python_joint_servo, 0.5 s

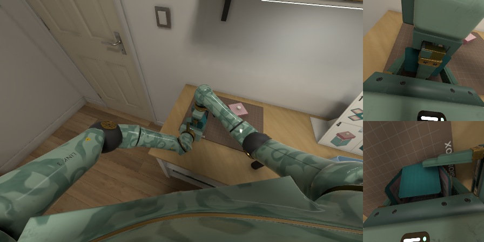R joints 39 11 -34 74 69 -122 15, 502 -162 832, -1 0 -100, -82 57 1, 100. L joints 64 -5 -123 70 -3 -58 -49, 483 -149 837, 74 -52 -43, -57 -82 0, 77. Torso joints 390. Base. Camera 120 -10 1415, 56 -8 -83, -14 -99 0
right.servo_j([0.680, 0.200, -0.595, 1.289, 1.209, -2.125, 0.269])
right.gripper.move(0.100)
left.servo_j([1.125, -0.095, -2.145, 1.220, -0.050, -1.015, -0.851])
left.gripper.move(0.077)
torso.move(0.390)
base.move(0.000, 0.000, 0.000)

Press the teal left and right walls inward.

right.servo_j([0.688, 0.198, -0.587, 1.303, 1.235, -2.165, 0.295])
left.servo_j([1.124, -0.098, -2.146, 1.213, -0.052, -1.010, -0.851])
left.gripper.move(0.096)
